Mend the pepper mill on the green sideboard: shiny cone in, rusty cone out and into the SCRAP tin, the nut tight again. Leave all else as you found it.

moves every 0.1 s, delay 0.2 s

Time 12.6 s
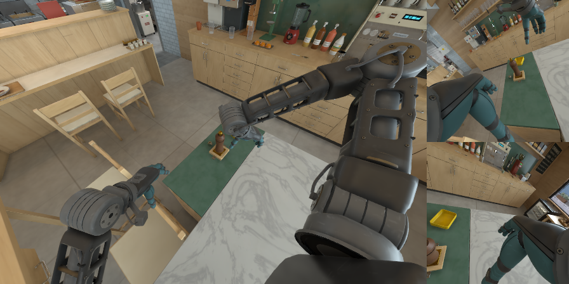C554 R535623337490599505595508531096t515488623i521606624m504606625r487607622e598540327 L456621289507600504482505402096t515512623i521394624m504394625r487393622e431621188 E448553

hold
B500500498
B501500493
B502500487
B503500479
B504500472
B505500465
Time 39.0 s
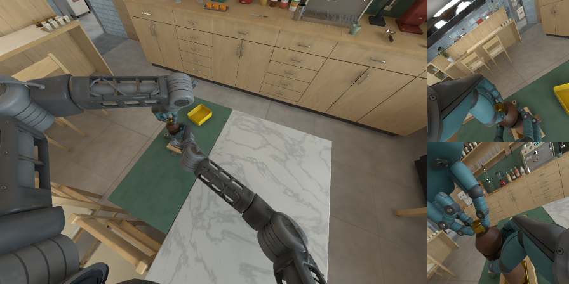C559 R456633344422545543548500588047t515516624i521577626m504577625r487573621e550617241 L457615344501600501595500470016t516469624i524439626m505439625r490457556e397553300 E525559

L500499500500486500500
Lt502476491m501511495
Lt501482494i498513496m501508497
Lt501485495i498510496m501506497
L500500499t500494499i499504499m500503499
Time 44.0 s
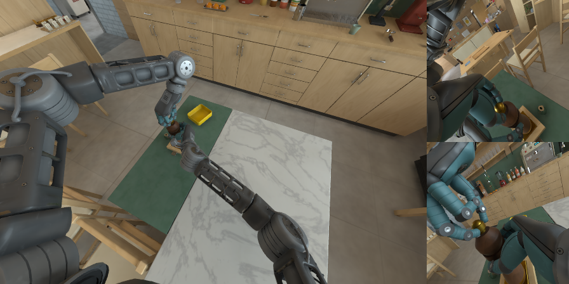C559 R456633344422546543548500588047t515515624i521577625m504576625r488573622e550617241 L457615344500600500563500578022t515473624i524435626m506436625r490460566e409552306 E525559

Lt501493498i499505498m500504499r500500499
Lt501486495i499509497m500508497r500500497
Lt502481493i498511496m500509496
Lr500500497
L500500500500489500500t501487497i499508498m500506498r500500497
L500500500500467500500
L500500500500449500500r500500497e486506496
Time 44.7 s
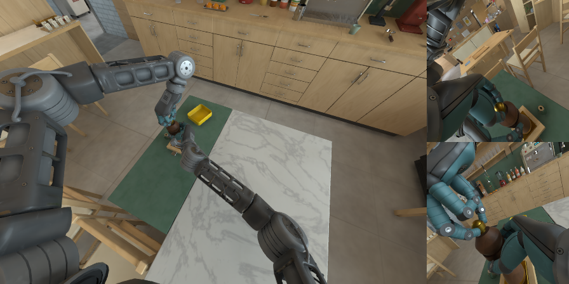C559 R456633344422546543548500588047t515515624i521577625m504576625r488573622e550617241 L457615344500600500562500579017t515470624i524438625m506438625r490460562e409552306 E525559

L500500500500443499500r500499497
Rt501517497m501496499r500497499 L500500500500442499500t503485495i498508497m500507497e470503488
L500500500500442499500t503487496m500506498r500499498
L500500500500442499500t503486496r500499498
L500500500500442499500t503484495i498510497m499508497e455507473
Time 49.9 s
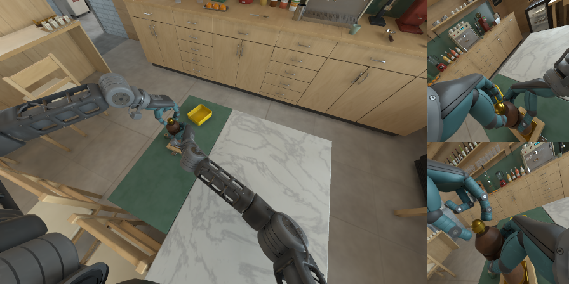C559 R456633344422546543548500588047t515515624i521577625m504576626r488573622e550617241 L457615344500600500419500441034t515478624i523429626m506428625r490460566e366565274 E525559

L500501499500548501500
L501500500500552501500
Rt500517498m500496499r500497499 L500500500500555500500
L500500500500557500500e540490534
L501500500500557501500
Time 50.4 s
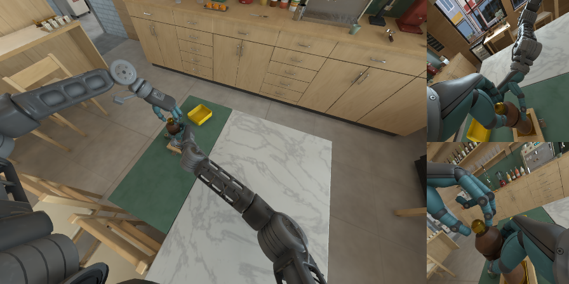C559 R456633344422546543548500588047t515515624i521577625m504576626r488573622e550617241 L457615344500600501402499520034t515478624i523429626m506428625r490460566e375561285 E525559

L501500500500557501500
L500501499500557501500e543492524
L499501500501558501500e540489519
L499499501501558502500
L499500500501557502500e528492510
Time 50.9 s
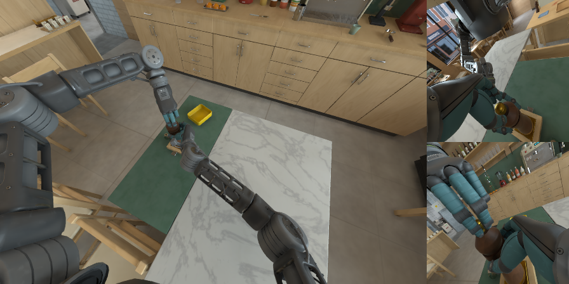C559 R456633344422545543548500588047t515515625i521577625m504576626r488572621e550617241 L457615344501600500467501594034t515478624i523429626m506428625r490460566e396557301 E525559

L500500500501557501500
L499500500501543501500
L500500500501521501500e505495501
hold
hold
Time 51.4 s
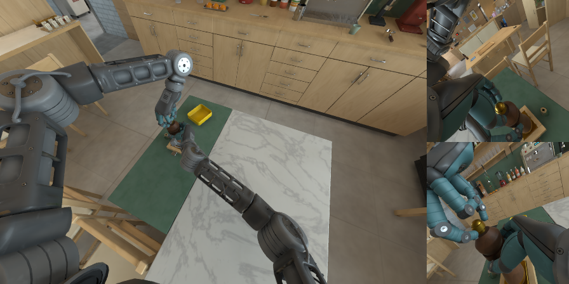C559 R456633344422546543548500588047t515515625i521577625m504576626r488572621e550617241 L457615344501600500559500581034t515478624i523429626m506428625r490460566e408553306 E525559

Lt500499500i500502500
Lt500495500i500506500m500510500
hold
Lt500496500i500506500m500504500
Lt500496500i500505500m500503500
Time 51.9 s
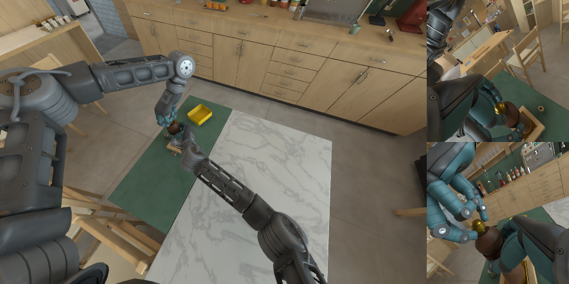C559 R456633344422546543548500588047t515515625i521577625m504576626r488572621e550617241 L457615344500600501563499578027t515475624i523432626m506433625r490460566e409552305 E525559

Lt500496500
Lt500496500i500501499
Lt500495499i500505499m500502499r500500499
Lt501488497i499508498m500504498r500500497
Lt501486495i499509497m500505497
Lt501487496r500500497
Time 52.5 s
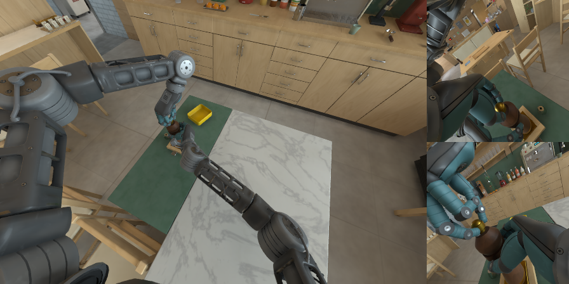C559 R456633344422546543548500588047t515515625i521577625m504576626r488572621e550617241 L457615344500600501563499578019t515471625i524436626m506437625r490460565e409552305 E525559

L500500500500485500500t501486496i498510497m500507498r500500497
L500500500500463500500t501485496
L500500500500447499500t502485496r500500497e484507496
L500500500500442499500
L500500500500442499500t503485496r500499497e469502487
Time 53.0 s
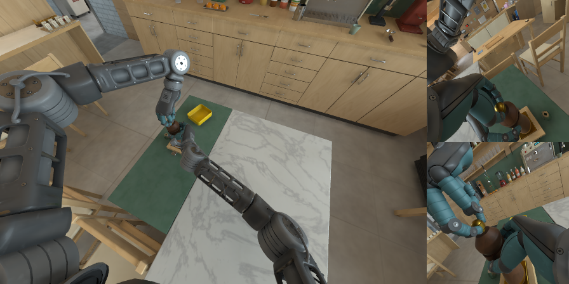C559 R456633344422546543548500588047t515515625i521577625m504576626r488572621e550617241 L457615344500600501533499594017t514470624i524438625m506439625r490460561e408554305 E525559

L500500500499442499500t504483495i498510497
L499500500500442499500t504482494i498511497m500507497r500499498
L499500500500442499500r500499498e454506471
L499500500500442499500t503483495
L499500500500442499500r500499499
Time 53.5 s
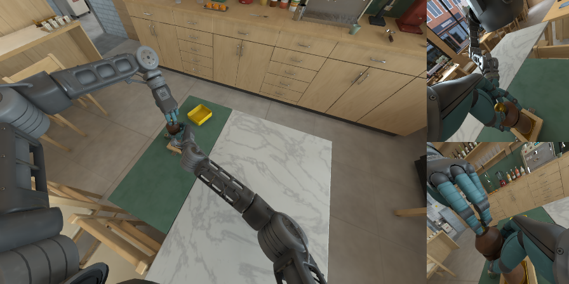C559 R456633344422546543548500588047t515515625i521577625m504576626r488572621e550617241 L457615344499600501434499575017t514470624i524438626m506439625r490458557e391557298 E525559

L500500499500445499500t504485496i499510497m500506498
L500500499501449499500t504486496i499509497
L500499499501453499500m499505498
L500500499500456499500t503488497i498508498
L500500499500458499500m500504498
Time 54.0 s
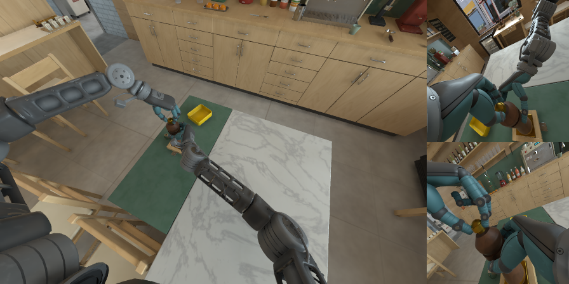C559 R456633344422546543548500588047t515515625i521577625m504576626r488572621e550617241 L457615344500600500401500486017t515470624i525438626m507439625r490457556e371562281 E525559

L500499499501458500500t504489497i498507498
L500499499501458500500
L501499500500459500500t504490498
L501500500500457501500
L501500500500454501500t503489497
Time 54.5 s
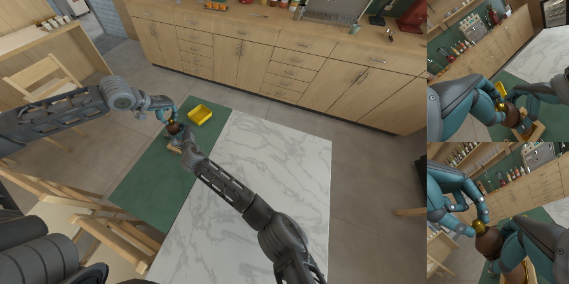C559 R456633344422546543548500588047t515515625i521577625m504576626r488572621e550617241 L457615344501600500439500421018t515471624i524437626m506438625r490457556e365565274 E525559

Rt500517497i500491499m499496499r501498500 L500499499501452501500e521483525
L500499499501448501500
L500499500500443501500
L501500500500441500500i498509497e547478538
L501500500500442501500t504488497
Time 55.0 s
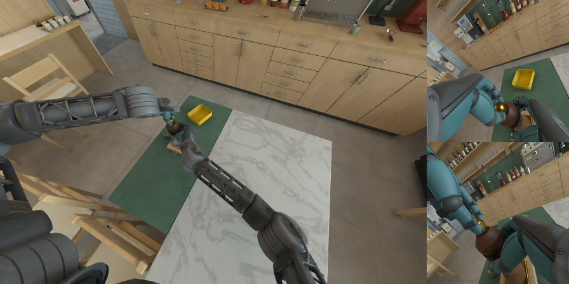C559 R456633344422545543548500588046t514515625i521577625m503576625r488573622e550617241 L456615344501600500522500402018t515470624i524437626m506438625r490457556e374559284 E525559

L500499500500442501500t504487496i498510497m499505498e548485529
L501499499499442501500t504484496m499506498e545489524
L501500499499441501500t504483495i498511497e542485518
L501500499499447501500i498511496m500506498e537481512
L501499500500468501500t503484495
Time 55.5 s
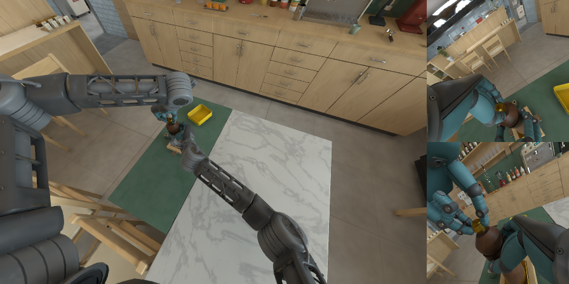C559 R456633344422545543548500588046t514516624i521577625m503576625r488573622e550617241 L456615344502600500596498472017t516470624i524437626m506439625r490457556e396551300 E525559

L500499500500488501500t502486496i499510497m500505498
hold
Lm500504498
Lt501490498i498507498m500503499
L500500500500501500500t500497500i499502500m500501500
L500500500500502500500t500501500i500499500m500499500
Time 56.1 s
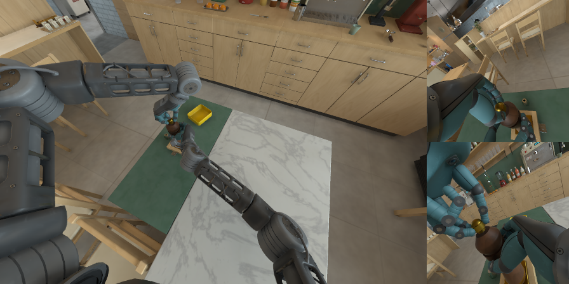C559 R456633344422545543548500588046t514516624i521577626m503577625r488573622e550617241 L457615344500600501599500511017t516470624i525437626m506439625r490457556e406547303 E525559

L500500500500506500500t500503500i500497500m500497500
L500500500500515500500t500505499i500494499m500494499e494495496
L500500500500532500500t499508499i499491499m500490500r500502505
L500499500500548500500t499505499i500494499m501492500r500501505
L500500500500556501500t499502500i500498500m501496501r500501505e465500483
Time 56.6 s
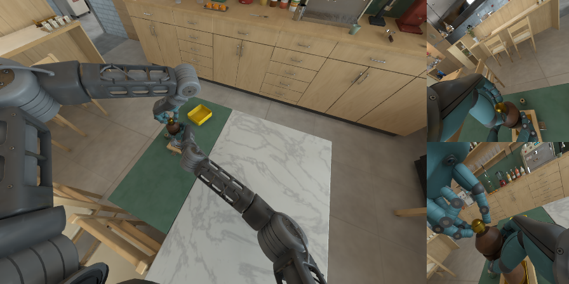C559 R456633344422545543548500588046t514516624i521577626m503576625r488573622e550617241 L457615344501600500600500495026t516474624i524432626m506434625r490457556e405546303 E525559

L500500500501557501500r500501506
L501500500501557500500
L500500499500557500500e451530470
L499500500500557501500r500500502
L499500500501556501500r500500501
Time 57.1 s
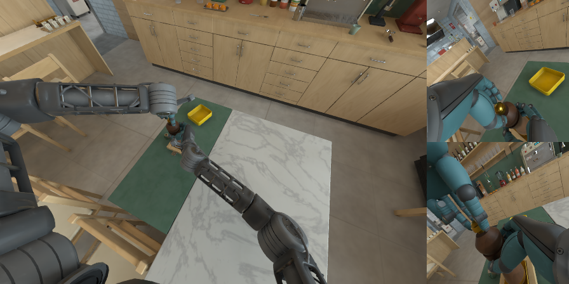C559 R456633344422545543548500588046t514516624i521577626m503577625r488573622e550617241 L457615344500600500549500413035t515478624i524429625m507428626r490460565e387548293 E525559

L499499501501553500500
L499500501500549499500
L499500501500545499500
L499500501500542500500
L499500501500541500500
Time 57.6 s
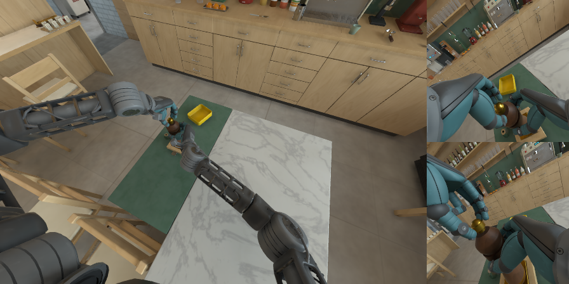C559 R456633344422546543548500588046t514516624i521577626m503577625r488573622e550617241 L457615344500600500457500410035t515478624i524429625m507428626r490460566e368563277 E525559

L500500501500541500500
L500500501500541500500
L500500500500542501500
L500500500500545501500
Rt502517497m501496499r500498500 L500500500500548500500
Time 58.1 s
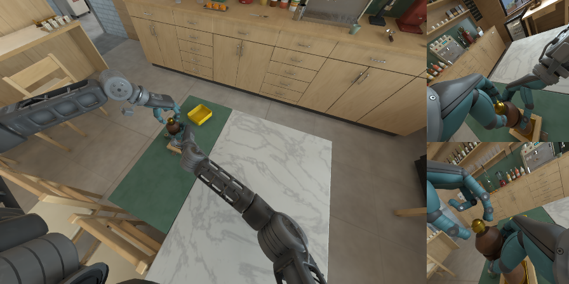C559 R456633344422545543548500588046t514516624i521577626m503577625r488573622e550617241 L457615344500600500407500463035t515478624i524429625m507428626r490460566e367564276 E525559

L501500500500552500500
L501500500500556500500
L501500500501557501500e541490534
L500501500501557501500
L500500500500557501500e545491528
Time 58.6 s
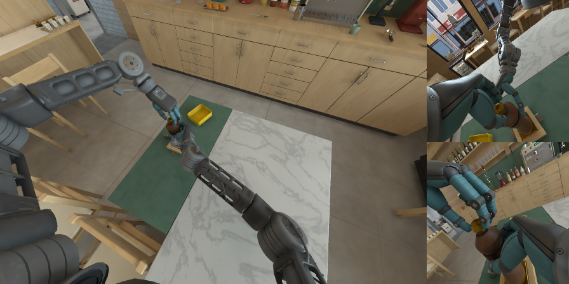C559 R456633344422546543548500588046t515516624i521577626m504577625r488573622e550617241 L457614344501600500415500552035t515478624i524429625m507428626r490460566e380560290 E525559

L500501500500558501500e543491523
L500500500501558501500e539490518
L499500500501558502500
L499500500501557502500e526493509
L499501500501556502500
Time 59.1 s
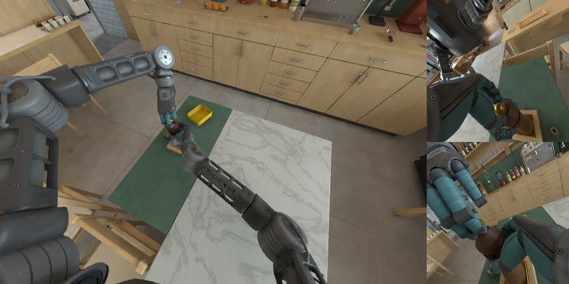C559 R456633344422546543548500588046t515516624i521577626m504577625r488573622e549617241 L457615344502600500492500600035t515478624i524429625m507428626r490460566e401555303 E525559

L499500500501539501500e510491502
L500499500500517501500
hold
L500500501
Lt500497500i500504500m500504500
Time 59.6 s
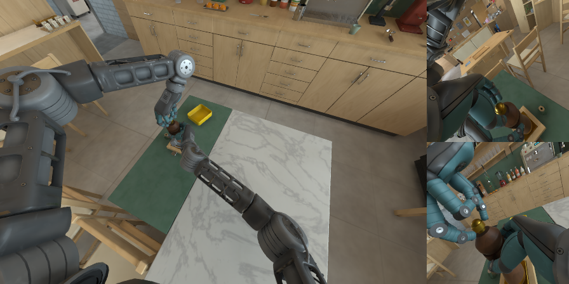C559 R456633344422546543548500588046t515516624i521577626m504577625r488573622e550617241 L457614344500600500563500577034t515478624i524429625m507428626r490460566e409552305 E525559

Lt500490500i500505500m500506500
Li500506500m500506500
Lt500496500i500506500m500506500
Lt500500499i500501500m500501500
Lt500494498i499502499m500503498r500500499
Lt501486496i499505498m499505497r500500497
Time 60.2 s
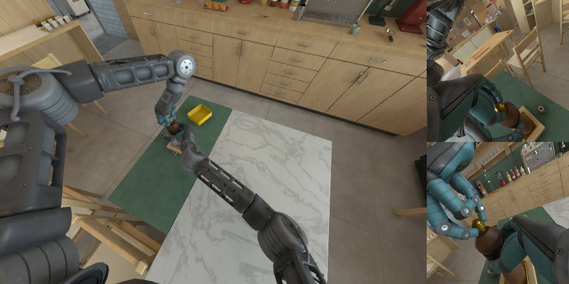C559 R456633344422546543548500588046t515516624i521577626m504577625r488573622e550617241 L457614344500600500563500578021t515471625i524435626m507435626r490460566e409552305 E525559

Lt502481494i499508497m499508496
L500500500500498500500r500500497
L499500499500481500500i499508498m500507498r500500497
L499500499500459499500
Rt500517497r500497499 L499500500500445499500r500500497e482506495
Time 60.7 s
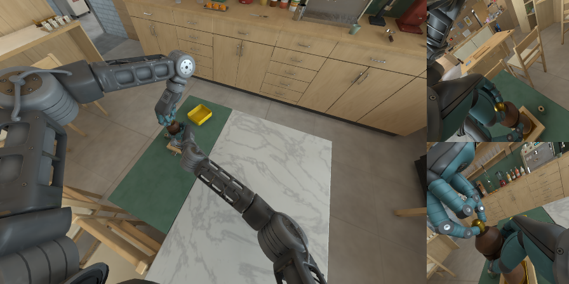C559 R456633344422546543548500588046t515516624i521577626m504577625r488573622e550617241 L457615344500600500562500578017t515469623i524437625m506437624r490460563e409552306 E525559

L500500500500441499500t502483495
L500500499500441499500r500499497
L500500499499441499500e460506481
L500500499499441499500
L500500500500441499500i498508497r500499498e455505471
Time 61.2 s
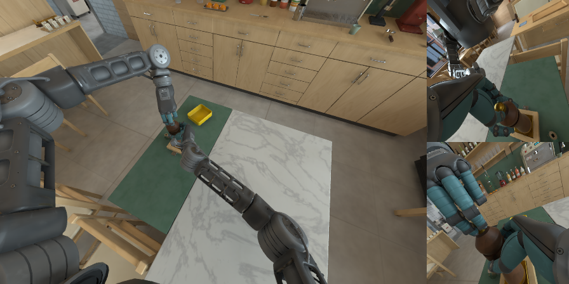C559 R456633344422546543548500588046t515516624i521577626m504577625r488573621e550617241 L457614344500600501467499594017t515469624i524437625m506438625r490459558e399555302 E525559

L500500500500442499500
L500500500500442499500
L500499499500445498500r500499499
L500499499500450498500
L501499500500454499500
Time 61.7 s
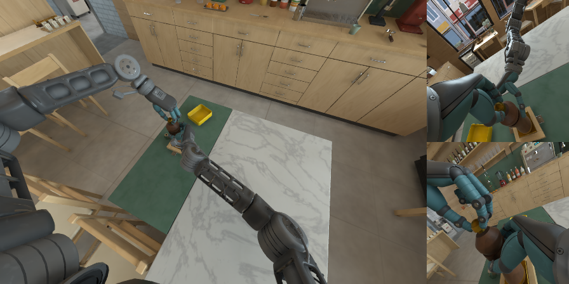C559 R456633344422545543548500588046t515516624i521577626m504577625r488573621e550617241 L457615344499600500402499517017t515469624i524437625m506437625r490458556e377559287 E525559

L501499500500456499500
L501499500500457499500
L501499500500458499500
L501499500500458499500
L500499500500458499500
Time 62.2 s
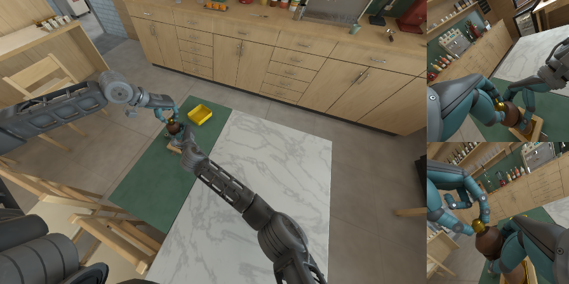C559 R456633344422545543548500588046t515516624i521577626m504577625r488573621e550617241 L457615344500600500420500440017t514469624i524437625m506437625r490457555e366565275 E525559

L500499501500456500500
L500499501500454500500e516487520
L501499501500450500500
L500499501499446500500
L500499501499442500500e541477538
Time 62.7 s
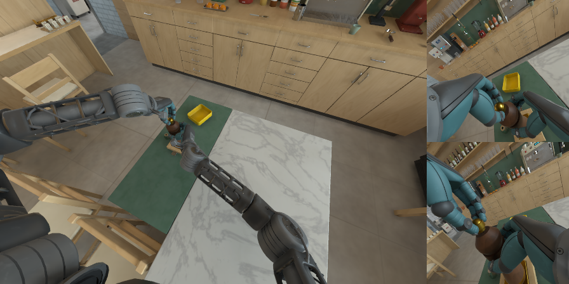C559 R456633344422545543548500588046t515516624i521577626m504577625r488573621e550617241 L457615344501600500486500401017t514469624i524436625m506437625r490457555e369563278 E525559

L500500500499441500500e548476537
L500499500500441501500e549479533
L500499500499441501500
L500500500499441501500e544491523
L499500499498441500500e540485516
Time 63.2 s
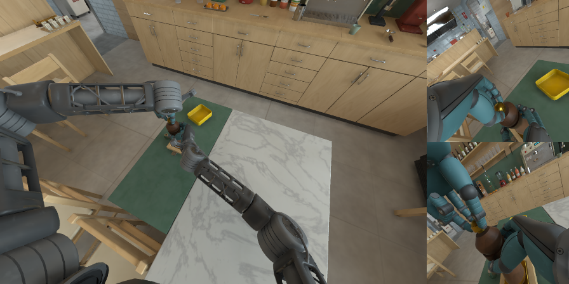C559 R456633344422545543548500588046t515516624i521577626m504577625r488573621e550617241 L457614344501600501578500437017t514469624i524436625m506437625r490457555e389552296 E525559

L500499499499450500500e532484510
L500499499499471501500
hold
hold
Rt502517497i499490498m501495499r500498500 L499500500500501500500t502486496m500506498
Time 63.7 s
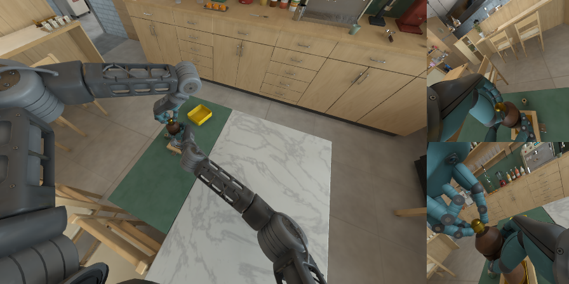C559 R456633344422545543548500588046t515516624i521577626m504577625r488573621e549617241 L457614344500600500599500511017t515469624i524436625m506437625r490457555e406547303 E525559

L499500500500502500500t501494498i499503499m500502499
L500499500500506500500t500501500i500499500m500499500
L500500500500513500500t500502500i500497500m500497500
L500500500501530500500t499504500i500495500m500495500e486495493
L499500500501547500500t499506500i500493500m500492500r500501504
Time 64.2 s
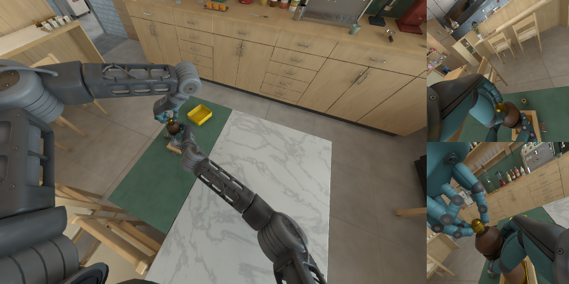C559 R456633344422546543548500588046t515516624i521577625m504577625r488573622e550617241 L457614344500600500600500505020t515471624i524435625m506437625r490457555e406547303 E525559

L499499500500556501500t500506500i500496500r500501505
L500500500500558501500r500501506e459505478
L501500500500558500500r500501506
L500500499500557500500r500501505e450526469
L499499500501557500500i500500501r500501504
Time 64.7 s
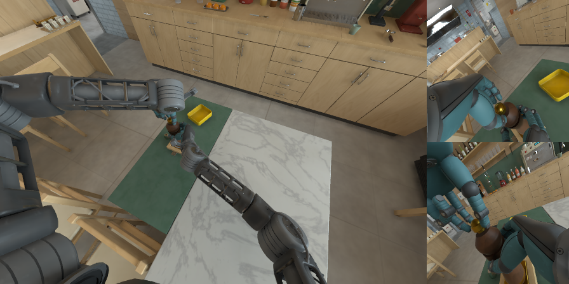C559 R456633344422546543548500588046t515516624i521577625m504577625r488573622e550617241 L457614344500600500567500426034t515477624i524429625m506428625r490459561e392547296 E525559

L499500500501557500500
L500499501501553500500
L500500501500548500500
L499500501500545500500
L499500501500543500500
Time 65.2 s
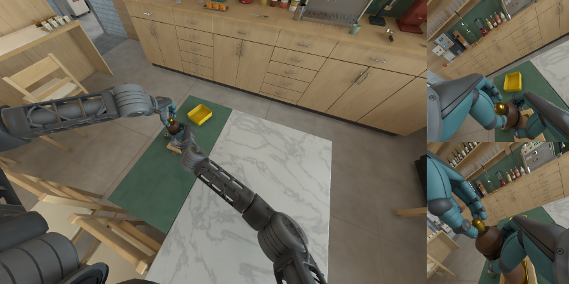C559 R456633344422546543548500588046t515516624i521577625m504577625r488573622e550617241 L457614344500600500473500404034t515478624i524429626m506428625r490460566e370561279 E525559

L499500501500541500500
L500500501500541500500
L500500501500541500500
L500500501501542500500
L500500500501545501500
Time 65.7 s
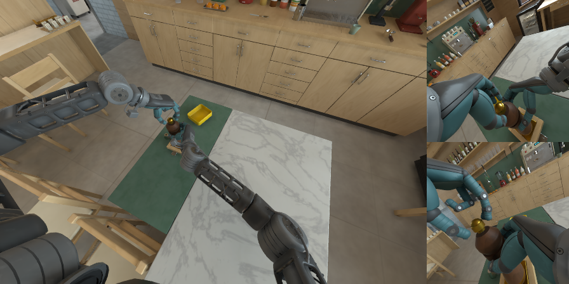C559 R456633344422546543548500588046t515516624i521577625m504577625r488573622e550617241 L457614344500600500414500449034t515478624i524429626m506428625r490460566e366564275 E525559

L500501499500548501500
L500500500500552501500
L500500500500555500500
L501500500500557500500
L501500500500558501500e544491532
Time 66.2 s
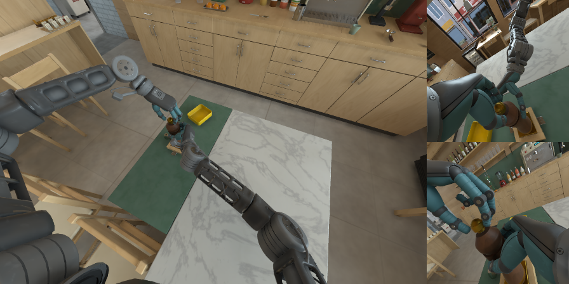C559 R456633344422546543548500588046t515516624i521577625m504577625r488573622e550617241 L456614344500600501403499523034t515478624i524429626m506428625r490460566e375560286 E525559

L501500500500544501500
L500500500500521501500
hold
hold
Li500503500
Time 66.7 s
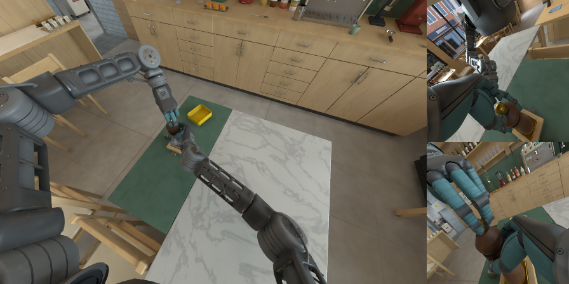C559 R456633344422546543548500588046t515516624i521577625m504577625r488573622e549617241 L457614344501600500449500586034t515478624i524429626m506428625r490460566e392558299 E525559

Lt500490501i500506500m501510501
Li500506500
Lt500496500i500506499m500505500
Lt500498499i500502499m500500499
Lt501491497i499504499m499503498r500500499
Lt501483495i499507498m500507497r500500497
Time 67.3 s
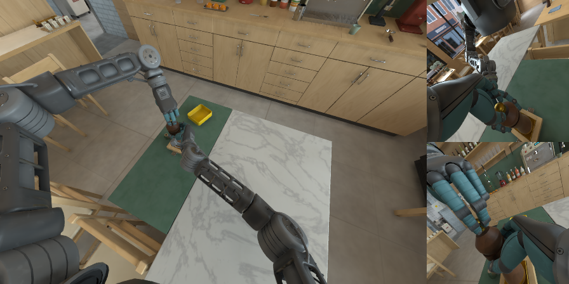C559 R456633344422546543548500588046t515516624i521577625m504577625r488573622e550617241 L457614344500600500449500586021t515472625i524436626m507436626r490460566e392558299 E525559

L500500500500485500500t501489497i499505499m500505498
L500500500500462500500t501488497i499505499r500500497
Rt500517497i500491499m500496500r500497499 L499499500500447499500i499505498m499505498r500500497e459504470
L500499500500442499500t501487496i499506498m499506498
L500499500500443499500t502485496i499507498m499508498r500500497
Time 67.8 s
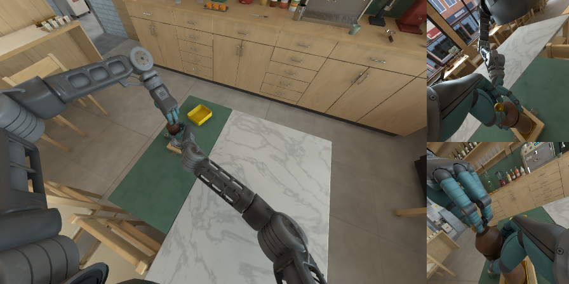C559 R456633344422546543548500588046t515516624i521577625m504577625r488573622e550617241 L457614344499600500422499563018t515470624i524437625m507436625r490460562e387559295 E525559

L500499500500447499500t502483495i499508498m500509497
L500499500500451499500t502481494i499509497r500499497
L501499501500454499500m500510496
L501499500500456499500i498509497r500499498
L500499500500458499500t503481494r500499498
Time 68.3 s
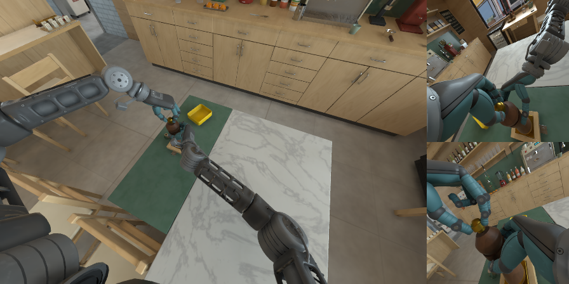C559 R456633344422546543548500588046t515516624i521577625m504577626r487573621e550617241 L456614344499600500404499472017t514470624i524438625m506437625r490459558e369563279 E525559

L500499501500458499500
L500499501500458499500
L500499500500456499500e507493508
L500499500500454500500
L500499501500452500500
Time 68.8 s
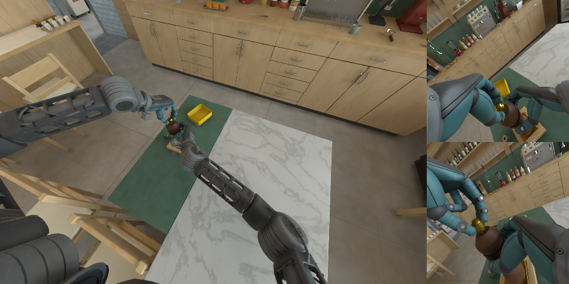C559 R456633344422546543548500588046t515516624i521577625m504577626r487573621e550617241 L457614344500600500450500414017t514469624i524438625m506437625r490458556e366565275 E525559

L500499501500447499500e530480532
L500499500500443499500
L500499500500441500500t503483495r499499500
L500499500499440500500t502485496i499508498m499508497e549482535
L500499500499440500500t502486496i499507498
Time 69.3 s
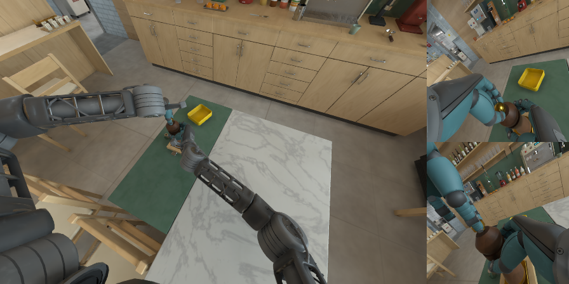C559 R456633344422545543548500588046t515516624i521577625m504577626r487573621e550617241 L457614344501600501540500408017t515469624i524438625m506437625r490458556e378557288 E525559

L500500500499441500500t502484495i499508498m500508497e544488523
L500501499499441500500t502482494i498509497m500509496e541484517
L500499500500446500500t502481494i498510497m500510496e535477510
L500497500500467500500
L499495500500488500500t501481494
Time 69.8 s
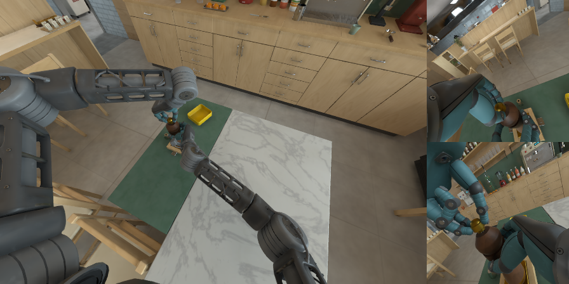C559 R456633344422546543548500588046t515516624i521577625m504577626r487573621e550617241 L457614344501600500598499481017t516470624i524438625m506437625r489457556e401549302 E525559

L499495499
L500495500t500487496i499507498m500507497
L500497500
hold
hold
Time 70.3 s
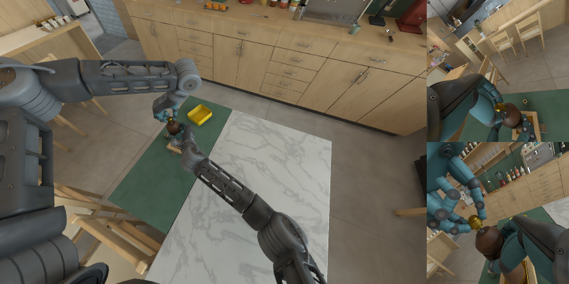C559 R456633344422546543548500588046t515516624i521577625m504577626r487573621e550617241 L457612344500600500599500511018t515470624i523438625m506437625r489457556e406546303 E525559

L500498500
L499488501e500494498
Rt502517497m500495499r501498500 L497476503t501488497i499506498m500506498e500483494
L488468511498502500500i499505498e497479491
L479464520496504500500i499506498e494483491
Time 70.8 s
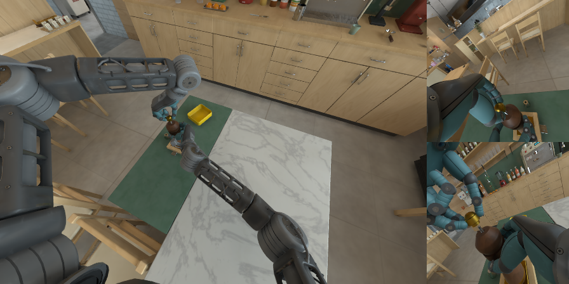C559 R456633344422546543548500588046t515516624i521577625m504577626r487573621e550617241 L456609344500600500599500511018t515470624i524438625m506437625r489457556e406544303 E525559

L470463527495506500500t501486496m499507497e493485491
L467463531494506500500t501484496i499507498e496483491
L465463533494506500500t501484495m499508497e501483493
L465465534494507500500e505486496
L462474537493509501500m500508497e508494500
